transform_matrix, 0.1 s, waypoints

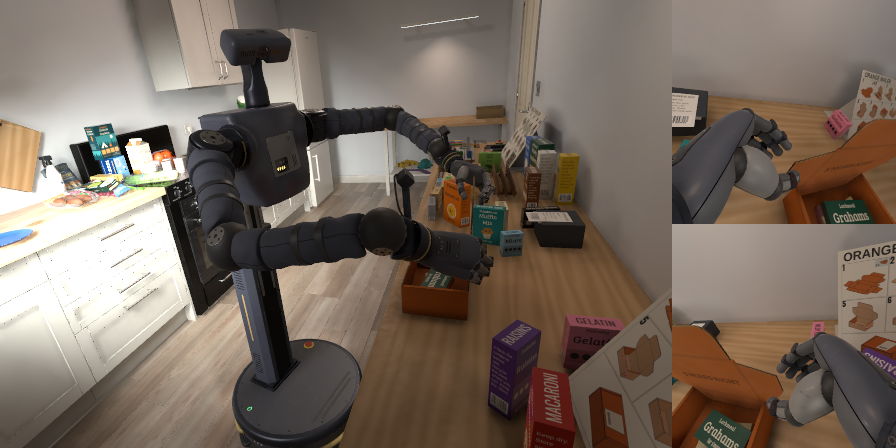R 687 -199 1056, -13 74 -66, 98 18 0, 33, tips 15 22 125, 21 70 126, 4 70 125, -13 70 121, -28 72 109. L 627 161 1056, 17 -83 -53, -98 -21 1, 27, tips 15 -26 125, 21 -68 125, 4 -68 125, -13 -68 121, -27 -70 109. Base. Camera 842 -834 1401, -52 77 -38, 85 52 -10
right matrix: -0.117 0.984 -0.132 0.687 0.647 0.176 0.742 -0.199 0.753 0.002 -0.658 1.056; gripper: 0.033; thumb: 0.015 0.022 0.125; index: 0.021 0.070 0.126; middle: 0.004 0.070 0.125; ring: -0.013 0.070 0.121; little: -0.028 0.072 0.109
left matrix: 0.117 -0.978 0.173 0.627 -0.519 -0.209 -0.829 0.161 0.847 0.008 -0.532 1.056; gripper: 0.027; thumb: 0.015 -0.026 0.125; index: 0.021 -0.068 0.125; middle: 0.004 -0.068 0.125; ring: -0.013 -0.068 0.121; little: -0.027 -0.070 0.109
base: 0.000 0.000 0.000

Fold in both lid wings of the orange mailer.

right matrix: -0.108 0.982 -0.155 0.698 0.589 0.189 0.786 -0.199 0.801 -0.006 -0.598 1.053; gripper: 0.029; thumb: 0.015 0.024 0.125; index: 0.021 0.068 0.126; middle: 0.004 0.069 0.125; ring: -0.013 0.069 0.121; little: -0.027 0.070 0.109
left matrix: 0.121 -0.980 0.158 0.627 -0.514 -0.198 -0.835 0.162 0.849 0.020 -0.528 1.056; thumb: 0.015 -0.026 0.124; middle: 0.004 -0.069 0.125; ring: -0.013 -0.069 0.121; little: -0.027 -0.071 0.109
base: 0.000 0.000 -0.001
